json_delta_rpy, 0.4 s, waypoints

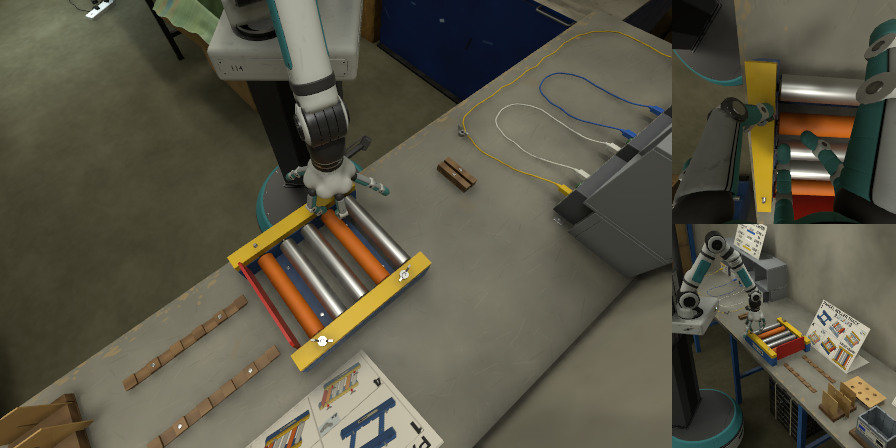R 406 177 108, 0 0 -100, 99 -13 0, 46, tips 0 -34 148, 113 -36 129, 18 24 147, -17 24 147, -112 -36 129. Camera 759 256 721, -43 -10 -90, -9 99 -7

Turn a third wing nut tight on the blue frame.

{"arm": {"position": {"x": 15.6, "y": -30.2, "z": 0.3}, "rotation": {"roll": 0.3, "pitch": -0.2, "yaw": -0.2}, "grip": 0.28, "thumb": {"thumb_x": 0.0, "thumb_y": 3.5, "thumb_z": -1.2}, "index": {"index_x": -0.3, "index_y": 0.1, "index_z": 0.2}, "middle": {"middle_x": 0.0, "middle_y": 0.1, "middle_z": 0.0}, "ring": {"ring_x": -0.1, "ring_y": 0.1, "ring_z": 0.0}, "little": {"little_x": -0.1, "little_y": 0.0, "little_z": -0.1}}}
